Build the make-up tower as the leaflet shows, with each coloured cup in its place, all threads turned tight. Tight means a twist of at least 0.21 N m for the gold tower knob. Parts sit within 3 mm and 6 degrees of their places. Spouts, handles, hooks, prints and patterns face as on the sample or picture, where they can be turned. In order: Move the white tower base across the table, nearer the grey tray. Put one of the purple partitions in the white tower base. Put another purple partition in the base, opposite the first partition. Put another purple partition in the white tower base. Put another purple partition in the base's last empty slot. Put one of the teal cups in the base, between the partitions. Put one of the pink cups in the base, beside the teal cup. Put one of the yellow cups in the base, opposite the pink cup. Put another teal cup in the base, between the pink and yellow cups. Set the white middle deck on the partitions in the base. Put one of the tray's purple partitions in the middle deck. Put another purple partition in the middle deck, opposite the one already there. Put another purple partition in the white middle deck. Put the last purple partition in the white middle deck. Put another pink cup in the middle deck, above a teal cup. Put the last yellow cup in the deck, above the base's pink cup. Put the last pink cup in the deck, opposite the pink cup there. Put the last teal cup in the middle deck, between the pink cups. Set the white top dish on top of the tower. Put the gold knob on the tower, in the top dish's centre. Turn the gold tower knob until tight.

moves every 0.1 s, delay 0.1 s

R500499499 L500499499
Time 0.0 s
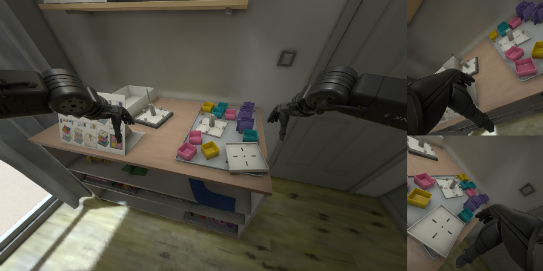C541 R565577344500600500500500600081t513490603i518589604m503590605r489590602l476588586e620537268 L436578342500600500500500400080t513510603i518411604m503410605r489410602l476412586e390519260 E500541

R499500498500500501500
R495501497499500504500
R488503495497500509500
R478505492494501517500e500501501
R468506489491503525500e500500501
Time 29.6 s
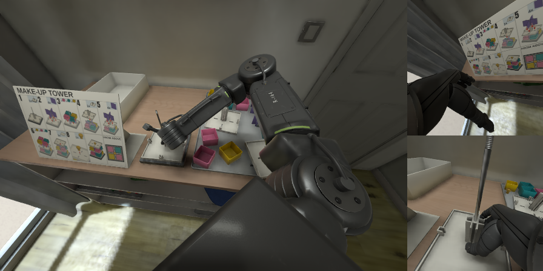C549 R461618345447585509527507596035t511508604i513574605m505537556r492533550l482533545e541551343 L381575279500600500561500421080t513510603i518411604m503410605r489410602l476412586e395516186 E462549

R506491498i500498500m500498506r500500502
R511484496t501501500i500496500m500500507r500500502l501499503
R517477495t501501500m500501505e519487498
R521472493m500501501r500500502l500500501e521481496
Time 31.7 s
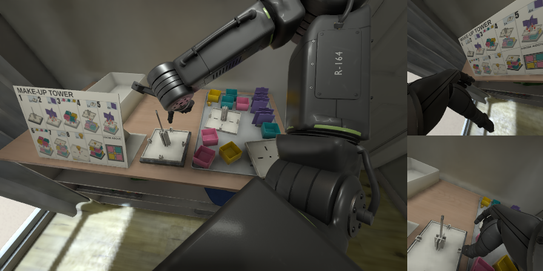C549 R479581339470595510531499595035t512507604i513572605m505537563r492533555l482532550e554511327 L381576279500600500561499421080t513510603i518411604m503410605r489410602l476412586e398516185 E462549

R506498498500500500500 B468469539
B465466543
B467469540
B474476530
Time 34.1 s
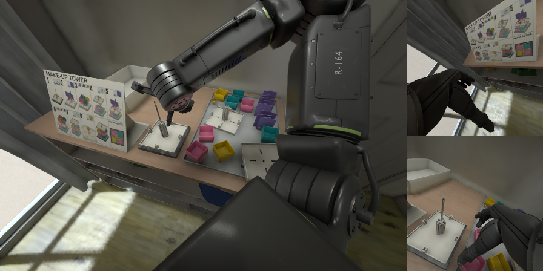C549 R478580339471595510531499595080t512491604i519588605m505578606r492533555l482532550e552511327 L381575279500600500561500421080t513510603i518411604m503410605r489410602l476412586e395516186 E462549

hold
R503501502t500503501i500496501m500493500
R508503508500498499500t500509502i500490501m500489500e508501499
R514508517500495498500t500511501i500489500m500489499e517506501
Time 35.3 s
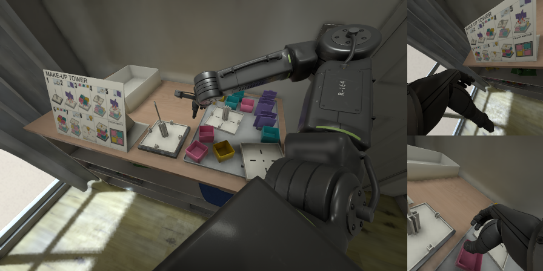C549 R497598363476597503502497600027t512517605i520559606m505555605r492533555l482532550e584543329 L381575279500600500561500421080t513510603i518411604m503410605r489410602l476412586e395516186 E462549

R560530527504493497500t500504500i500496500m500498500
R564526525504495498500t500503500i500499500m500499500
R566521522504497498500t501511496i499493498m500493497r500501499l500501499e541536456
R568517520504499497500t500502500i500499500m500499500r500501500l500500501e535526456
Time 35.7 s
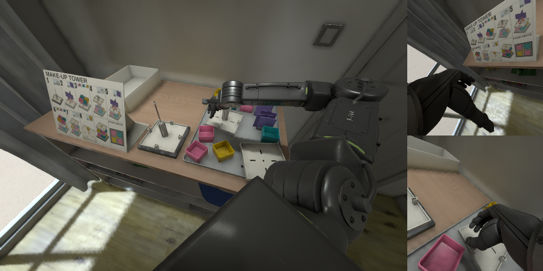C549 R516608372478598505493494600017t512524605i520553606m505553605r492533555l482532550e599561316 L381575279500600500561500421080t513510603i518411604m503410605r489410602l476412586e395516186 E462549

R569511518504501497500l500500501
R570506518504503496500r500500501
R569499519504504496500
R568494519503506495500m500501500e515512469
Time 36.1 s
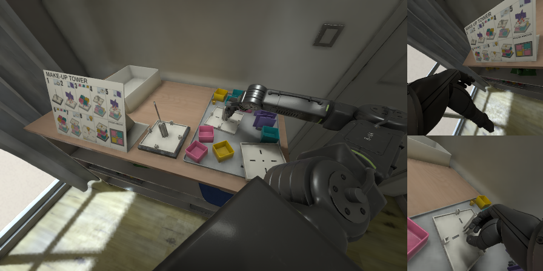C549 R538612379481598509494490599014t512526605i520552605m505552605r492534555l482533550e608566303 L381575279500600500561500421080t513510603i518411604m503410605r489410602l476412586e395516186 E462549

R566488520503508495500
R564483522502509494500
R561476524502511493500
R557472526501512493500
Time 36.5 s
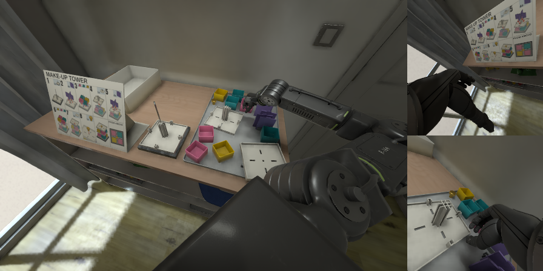C549 R560608386488598513501487599014t512526605i520552605m505553605r492534556l482533550e611568297 L381575279500600500561500421080t513510603i518411604m503410605r489410602l476412586e395516187 E462549

R552469528501513492500e497497508
R545469528500513493500
R537473525500512494500
R529478521500511495500
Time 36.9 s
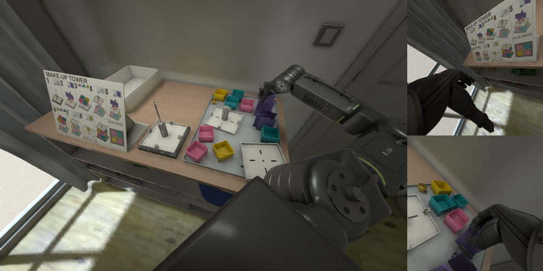C549 R577599395497599514514487598014t512526605i520552606m505553605r492534556l482533551e609567300 L381575279500600500561500421080t513510603i518411604m503410605r489410602l476412586e395516186 E462549

R521484515501509496500
R514488511501507497500
R509493505
R504496502
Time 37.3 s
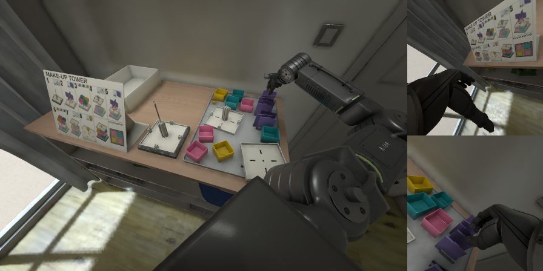C549 R584594400502599514523486596014t512526605i520552606m505553605r492534556l482533551e608565303 L381575279500600500561500421080t513510603i518411604m503410605r489410602l476412586e395516186 E462549

hold
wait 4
R499499499
hold
hold
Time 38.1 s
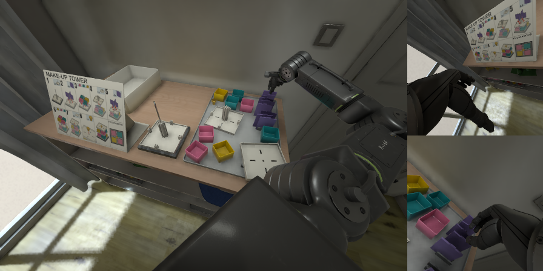C549 R585594401503599514524485596014t512526605i520552606m505553605r492534556l482533551e608565303 L381575279500600500561500421080t513510603i518411604m503410605r489410602l476412586e395516186 E462549

hold
R498509499500501497500
R496519499499503494500
R494528499498504491500
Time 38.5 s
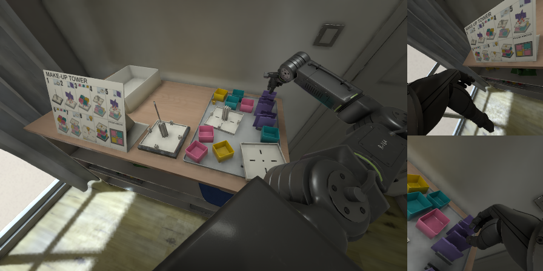C549 R584596401506599514524485596014t512526605i520552606m505553605r492534556l482533551e608564304 L381575279500600500561500421080t513510603i518411604m503410605r489410602l476412586e395516186 E462549

R493531499498505490500
R494529498498505491500
R495523498498505493500
R497514497
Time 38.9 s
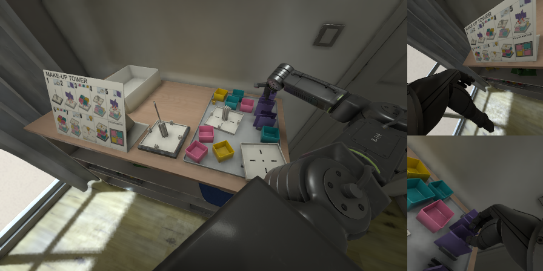C549 R583606401516598511528485595014t512526605i520552606m505553605r492534556l482533551e606563307 L381575279500600500561500421080t513510603i518411604m503410605r489410602l476412586e395516186 E462549

hold
hold
hold
hold
R500504499
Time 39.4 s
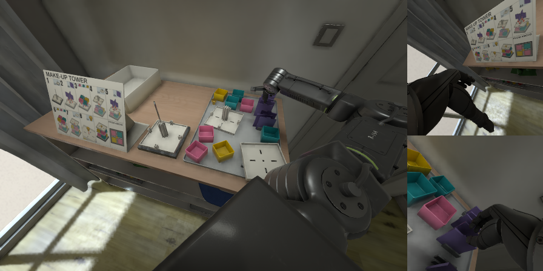C549 R582608401518598510529485594014t512526605i520552606m505553605r492534556l482533551e605562308 L381575279500600500561500421080t513510603i518411604m503410605r489410602l476412586e395516186 E462549

R500510499
R500515499
R500517499
R500516499
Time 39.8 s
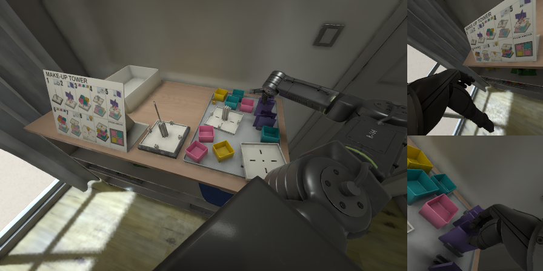C549 R582612401518598510529485594014t512526605i520552606m505553605r492534556l482533551e605562308 L381575279500600500561500421080t513510603i518411604m503410605r489410602l476412586e395516186 E462549

R500514499
R500510498500500501500
hold
hold
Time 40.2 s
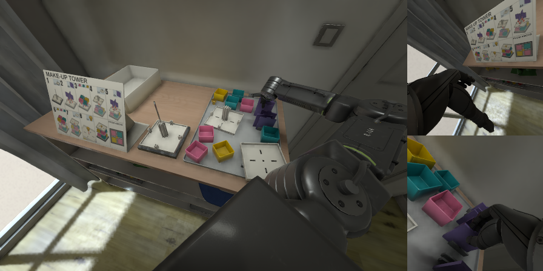C549 R582616401518598510529485594014t512526605i520552606m505553605r492534556l482533551e605562309 L381575279500600500561500421080t513510603i518411604m503410605r489410602l476412586e395516186 E462549

hold
hold
R500499499t500506500i500494500m500495500
R500500499
Rt500506500i500494500m500495500
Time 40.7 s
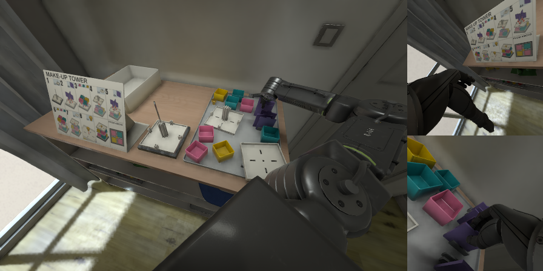C549 R582616401517598510529485594007t512529605i520549606m505550605r492534556l482533551e605562309 L381575279500600500561500421080t513510603i518411604m503410605r489410602l476412586e395516186 E462549

R500500499t500506500i500494500m500495500
Rt500506500i500495500m500495500
R500497499t500501499i500497499m500495500
R500489499t501512495i498493497m500496497l500500499
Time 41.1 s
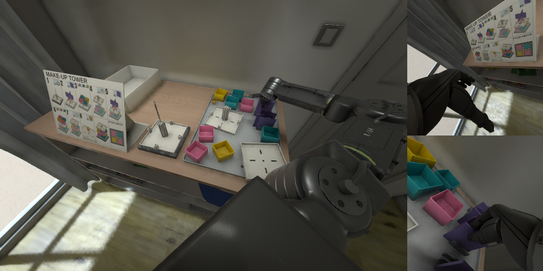C549 R582616401517598510529485594001t512532606i521545606m505546606r492534556l482533551e605562309 L381575279500600500561500421080t513510603i518411604m503410605r489410602l476412586e395516186 E462549

R500480499t504530484i496485493m499488492r500500498l501500498
R500470499500499500500t508544470i494480488m498483487e502504496
R497464498500497500500t509546465i495478486m497482487r500500497l501500498
R487460497501492500500t510546466i497477486m497482488l501500498
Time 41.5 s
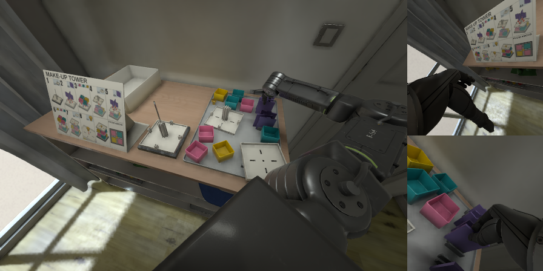C549 R582608401517598510529486595000t511534604i518543606m506544604r492534554l483533549e605563308 L381575279500600500561500421080t513510603i518411604m503410605r489410602l476412586e395516186 E462549

R473458495501486501500t510544467m497480487r500500498
R457460492501480501500i494478487m497479486r500500498l500500498
R445464490501477502500m498478485r500500498l500500498
R438470487501475502500
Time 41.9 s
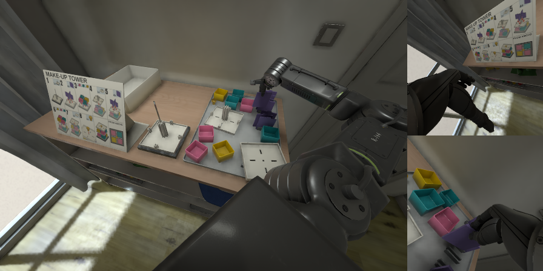C549 R571596399514598514511485598000t510534604i520543605m506545605r492534551l483533546e605562308 L381575279500600500561500421080t513510603i518411604m503410605r489410602l476412586e395516186 E462549

R434475484501475502500r500500498l500500498
R432479481500474501500
R431482479500474501500
R431484477499474501500t511543467r500501498l500501499
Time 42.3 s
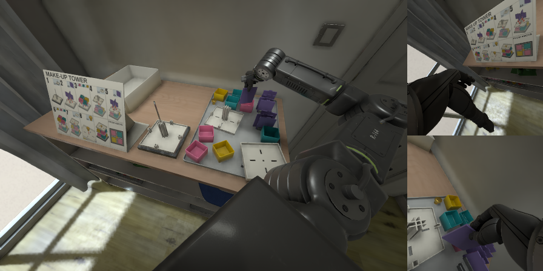C549 R549589394508598517483484597000t510534604i520543605m505545605r492534549l482533544e603560311 L381575279500600500561500421080t513510603i518411604m503410605r489410602l476412586e395516186 E462549

R431486475499475501500
R432488472499475501500
R432489470499475500500
R433490468499475500500
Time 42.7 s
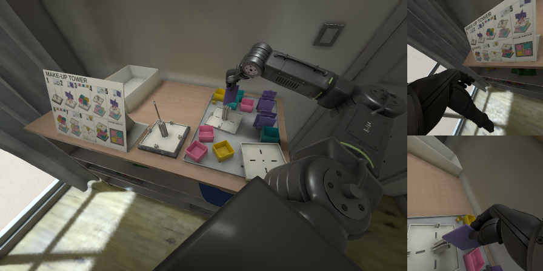C549 R527585386503598518457485589000t511534604i520543605m505545605r492535548l482534544e599557317 L381575279500600500561500421080t513510603i518411604m503410605r489410602l476412586e395516186 E462549

R433491467499475500500r499501499l500501499
R434493466499475500500e475485522
R435493464499476500500e472484523
R436494463500476500500e471481522
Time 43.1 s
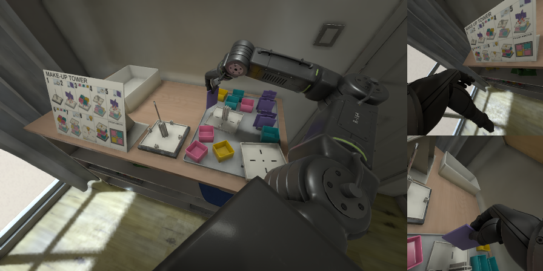C549 R506582376499598518434486574000t511534604i520543605m505545605r491535547l482535543e591553324 L381576279500600500561500421080t513510603i518411604m503410605r489410602l476412586e395516186 E462549

R436496461500477500500
R437497460500477500500
R438498459499478500500
R439500459499478501500
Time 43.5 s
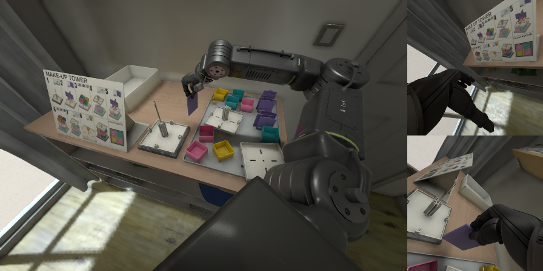C549 R485581364495598517418487555000t511534604i520543605m505545605r491535547l482535543e581547332 L381575279500600500561500421080t513510603i518411604m503410605r489410602l476412586e395516186 E462549

R439501459499479501500
R440504460499479501500e455487518
R443505463499481501500
R450507469499483501500
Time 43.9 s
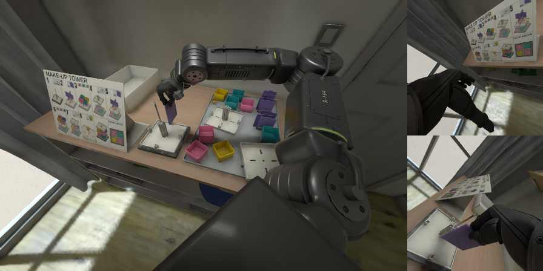C549 R465582351491599515407487535000t511534604i520543605m505545605r491535547l482535543e566543338 L381575279500600500561500421080t513510603i518411604m503410605r489410602l476412586e395516186 E462549

R459507476500486501500t512543467i493477487m498477484r500501500
R469506485500490501500
R478505491500492501500
R487503495
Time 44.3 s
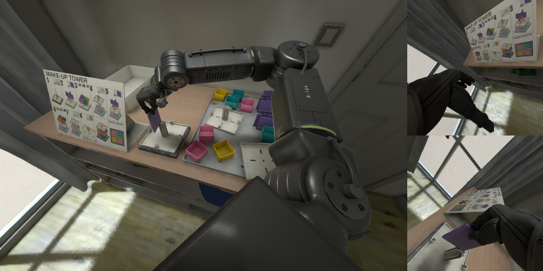C549 R454584345489599513403487522000t511534604i520543606m505545605r491536547l482535543e556542340 L381575279500600500561500421080t513510603i518411604m503410605r489410602l476412586e395516186 E462549

hold
hold
R500500499
hold
hold
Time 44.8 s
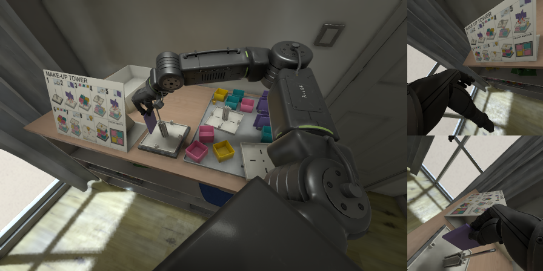C549 R452585345488599513403486520000t511534604i520543606m505545605r491536547l482535543e555543341 L381575279500600500561500421080t513510603i518411604m503410605r489410602l476412586e395516186 E462549

hold
hold
R502499500
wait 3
R501500499501503500500
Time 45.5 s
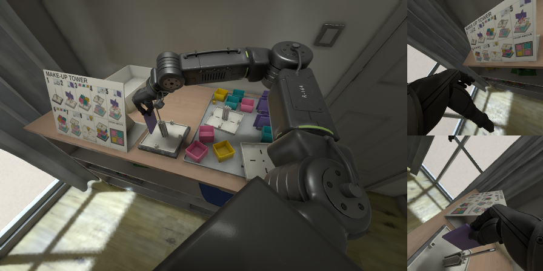C549 R452585345488599513403486520000t511534604i520543606m505545605r491536547l482535543e555543341 L381575279500600500561500421080t513510603i518411604m503410605r489410602l476412586e395516186 E462549

R501501498502507500500
R500501498503512500500
R500501497504515500500
R500500497504514500500
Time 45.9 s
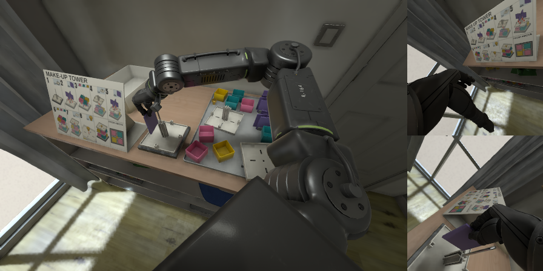C549 R452585345490598516406486530000t511534604i520543606m505545605r491536547l482535543e553542341 L381575279500600500561500421080t513510603i518411604m503410605r489410602l476412586e395516186 E462549

R500500498504512500500
Re493495500
hold
hold
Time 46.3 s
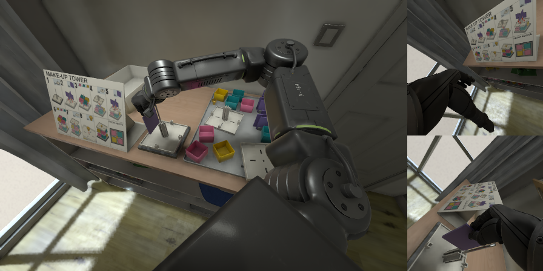C549 R452585345492598520409485539000t511534604i520543606m505545605r491536547l482535543e551541341 L381575279500600500561500421080t513510603i518411604m503410605r489410602l476412586e395516186 E462549

hold
hold
R501501499501501501500
R501504499
R502506499
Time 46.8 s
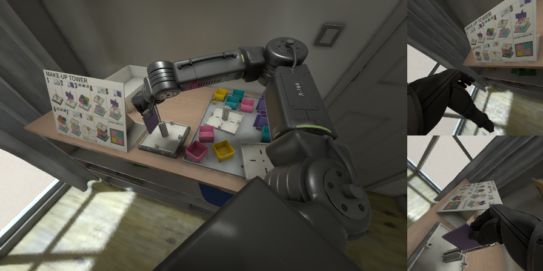C549 R452586345492597521410484539000t511534604i520543606m505545605r491536547l482535543e551541341 L381575279500600500561500421080t513510603i518411604m503410605r489410602l476412586e395516186 E462549

R502507500
R501508500
R501508500
R501508499
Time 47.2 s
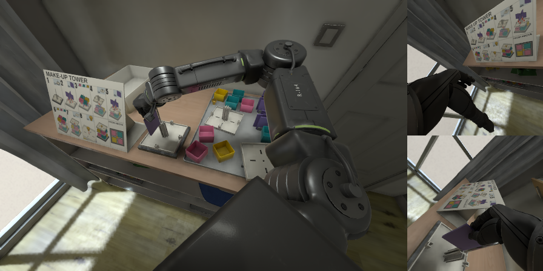C549 R452589345492597521410484540000t511534604i520543606m505545605r491536547l482535543e551543341 L381575279500600500561500421080t513510603i518411604m503410605r489410602l476412586e395516186 E462549

R501507499t513543467i493477486
hold
hold
hold
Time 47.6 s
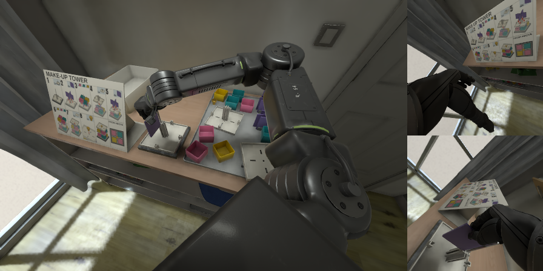C549 R452591345492597521410484540000t513534604i520543606m505544605r491536547l482535543e551544341 L381575279500600500561500421080t513510603i518411604m503410605r489410602l476412586e395516186 E462549

hold
R501494499
R501488499
R501483499t509544466i493475485m498480485
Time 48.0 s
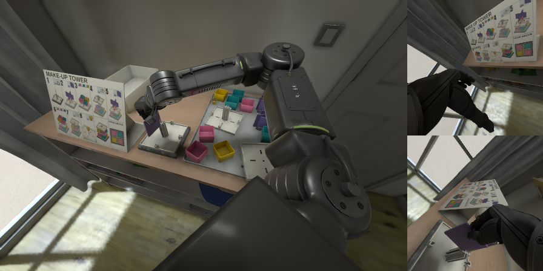C549 R452589345492597521410484540000t515534604i520544606m505543604r491536547l482535543e551543341 L381575279500600500561500421080t513510603i518411604m503410605r489410602l476412586e395516186 E462549

R501482499
R501487499m498481487
hold
hold
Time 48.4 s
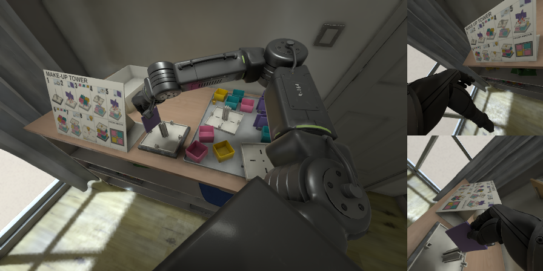C549 R452585345492597521410484540000t515534604i520544606m505543604r491536547l482535543e551541341 L381575279500600500561500421080t513510603i518411604m503410605r489410602l476412586e395516186 E462549

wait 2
R501499500500498499500
R500499500499495498500
R500499500498491496500t507544467i493475485
R500499500498487495500
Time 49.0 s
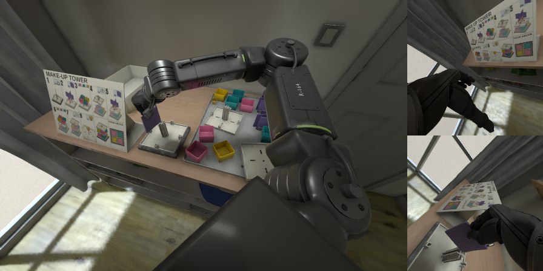C549 R452585345492598521408485537000t515534604i520544606m505543604r491536547l482535543e551541341 L381575279500600500561500421080t513510603i518411604m503410605r489410602l476412586e395516186 E462549

R500499501498485494500
R500499501498485494500e497495499
R500499500498487495500
R500499500499490496500
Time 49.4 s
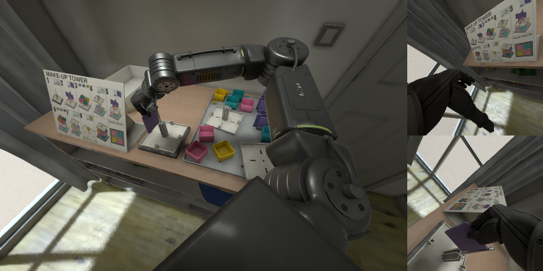C549 R452585345496598517403492522000t514534604i520544606m505543604r491536547l482535543e551540341 L381575279500600500561500421080t513510603i518411604m503410605r489410602l476412586e395516186 E462549

hold
hold
hold
hold
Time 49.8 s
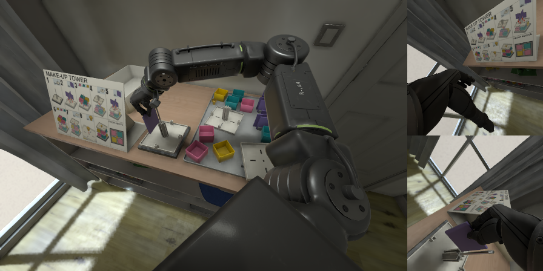C549 R452585345498599516401495515000t514534604i520544606m505543604r491536547l482535543e551540341 L381575279500600500561500421080t513510603i518411604m503410605r489410602l476412586e395516186 E462549

hold
R501501499500501500500
R502503499
R502505499500501500500
R502505499500501500500
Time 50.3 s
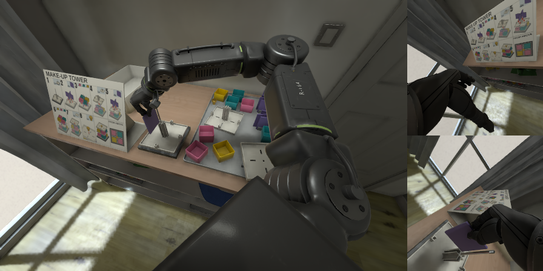C549 R452586345498599516401495516000t514534604i520544606m505543604r491536547l482535543e551540341 L381575279500600500561500421080t513510603i518411604m503410605r489410602l476412586e395516186 E462549

R501506499t506544467m498482487
R501506499500501500500
R501507499
R501507499
